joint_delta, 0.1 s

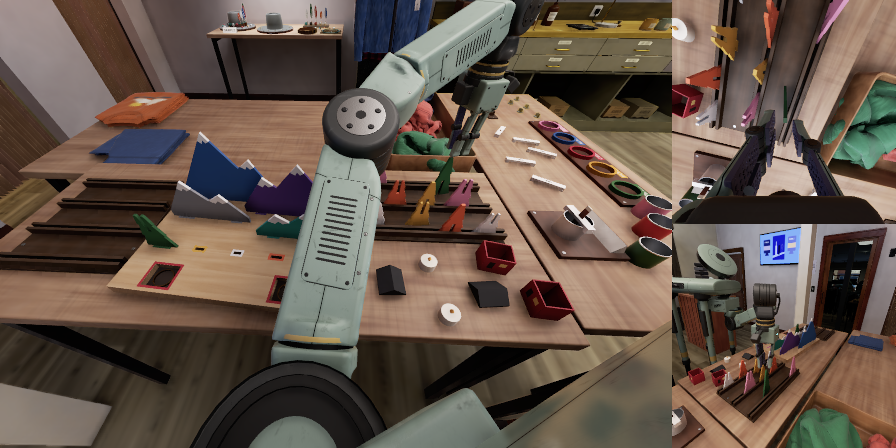R joints 27 114 89 47 72 107 22, 608 -507 1013, 0 1 -100, 99 -16 0, 22. Torso joints 579. Base. Camera 229 -31 1308, 63 -27 -73, -39 -92 0

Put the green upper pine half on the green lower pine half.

R497497501508502491496500 B500500500
